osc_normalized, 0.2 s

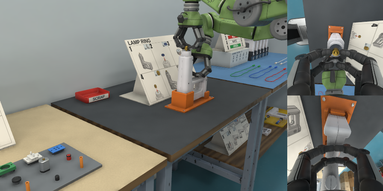R 546 -124 113, 1 42 -91, -100 0 -1, 0, tips 18 -7 129, 18 4 129, -18 5 131, -18 -6 131. L 560 -61 239, 0 0 -100, 99 -12 0, 14, tips 18 17 131, 18 -13 131, -18 -10 131, -18 10 131. Base. Camera 143 960 399, 50 -81 -31, -85 -53 1

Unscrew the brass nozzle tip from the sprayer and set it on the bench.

[0.000, 0.000, 0.000, 0.000, 0.000, 0.000, 1.00, 0.000, 0.000, 0.000, 0.000, 0.000, 0.000, 0.000, 0.000, 0.000, 0.000, 0.000, 0.000, 0.000, 0.000, 0.000, 0.000, 0.000, 0.000, 0.77, 0.000, 0.000, 0.000, 0.000, 0.000, 0.000, 0.000, 0.018, 0.000, 0.000, -0.018, 0.000, 0.000, 0.000, 0.000]
